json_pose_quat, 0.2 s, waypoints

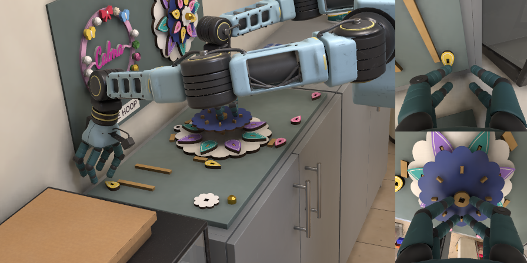R 463 -5 89, -8 -3 -100, 36 -93 0, 25, tips 19 -19 132, 19 22 132, -19 11 129, -19 -10 129. L 642 335 63, 24 12 -96, 19 97 17, 31, tips 18 24 131, 19 -23 131, -19 -24 131, -19 24 131. Base. Camera -179 1299 747, 44 -78 -44, -89 -45 -9
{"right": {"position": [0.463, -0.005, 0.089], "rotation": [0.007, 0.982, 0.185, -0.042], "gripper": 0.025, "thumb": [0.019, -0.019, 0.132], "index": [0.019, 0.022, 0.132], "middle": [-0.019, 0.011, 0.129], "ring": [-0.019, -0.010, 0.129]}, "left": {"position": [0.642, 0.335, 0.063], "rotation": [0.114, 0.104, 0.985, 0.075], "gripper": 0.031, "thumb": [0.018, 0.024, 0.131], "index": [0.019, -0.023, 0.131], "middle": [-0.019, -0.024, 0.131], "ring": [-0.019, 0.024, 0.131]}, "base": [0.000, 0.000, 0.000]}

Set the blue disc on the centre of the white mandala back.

{"right": {"position": [0.463, -0.005, 0.085], "rotation": [0.012, 0.981, 0.189, -0.043], "gripper": 0.011, "thumb": [0.019, -0.013, 0.130], "index": [0.019, 0.011, 0.129], "middle": [-0.019, 0.010, 0.129]}, "left": {"position": [0.642, 0.336, 0.061], "rotation": [0.115, 0.104, 0.985, 0.074], "thumb": [0.018, 0.024, 0.132], "index": [0.019, -0.024, 0.132], "middle": [-0.019, -0.023, 0.131], "ring": [-0.019, 0.023, 0.131]}}
